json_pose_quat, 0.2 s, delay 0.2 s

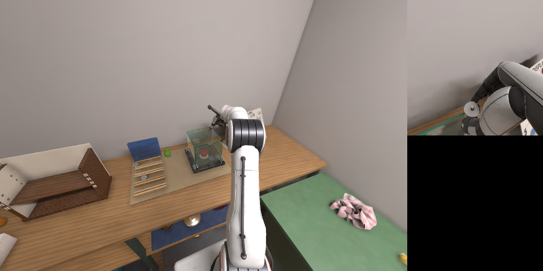R 846 -255 224, 38 34 -86, 70 -71 3, 22, tips 24 34 177, 22 91 179, 9 64 89, -14 61 79, -31 60 72. Base. Camera 25 124 791, 76 -28 -59, -35 -94 0
{"arm": {"position": [0.846, -0.255, 0.224], "rotation": [0.085, -0.891, -0.371, -0.248], "gripper": 0.022, "thumb": [0.024, 0.034, 0.177], "index": [0.022, 0.091, 0.179], "middle": [0.009, 0.064, 0.089], "ring": [-0.014, 0.061, 0.079], "little": [-0.031, 0.060, 0.072]}, "base": [0.000, 0.000, 0.000]}

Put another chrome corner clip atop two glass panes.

{"arm": {"position": [0.843, -0.243, 0.253], "rotation": [0.084, -0.883, -0.392, -0.244], "gripper": 0.034, "thumb": [0.022, 0.028, 0.177], "index": [0.022, 0.102, 0.179], "middle": [0.009, 0.062, 0.098], "ring": [-0.014, 0.059, 0.088], "little": [-0.030, 0.057, 0.079]}}
